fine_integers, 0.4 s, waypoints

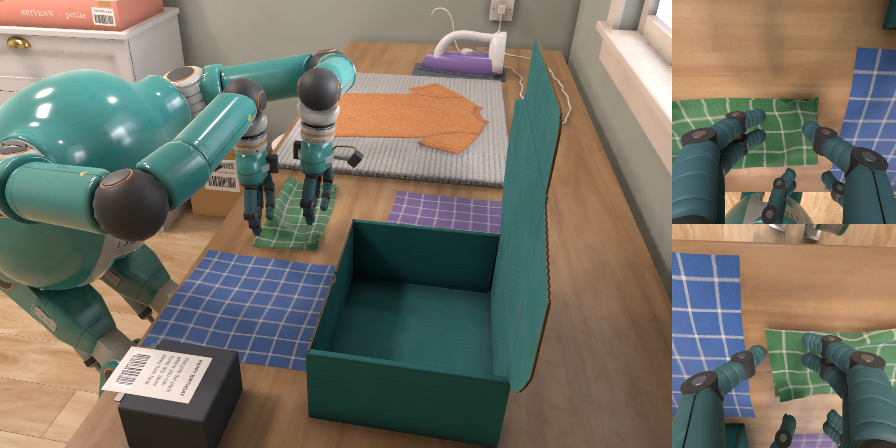R 427 12 809, 3 3 -100, -30 95 1, 36, tips 0 -27 145, 12 26 147, -12 26 147. L 512 69 822, -6 -1 -100, 18 -98 0, 36, tips 0 27 145, 12 -26 146, -12 -26 146. Base. Camera 953 -783 1382, -36 77 -53, 91 42 0
42654,1157,80947,-4755,30664,327,3604,0,-2718,14547,1151,2592,14685,-1152,2599,14682,51216,6854,82219,31212,2784,-924,3637,0,2726,14532,1151,-2619,14633,-1151,-2622,14627,0,0,0

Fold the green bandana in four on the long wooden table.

42671,1205,78658,-4755,30663,337,3641,0,-2682,14520,1151,2607,14681,-1152,2615,14678,51303,4173,78601,31049,4681,-859,3647,0,2739,14530,1152,-2573,14608,-1152,-2639,14624,0,1,0
